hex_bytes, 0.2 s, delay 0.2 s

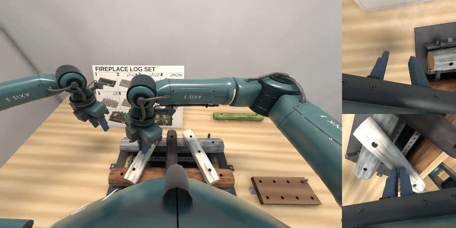R -89 375 209, -12 98 -12, 70 0 -71, 6. L -278 395 317, -1 100 0, 93 1 -37, 40. Base. Head 2 46. Camera 528, 0 72 70, 100 0 0

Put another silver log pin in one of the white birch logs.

800800800800800800D06800800800800800800A26800800800800800
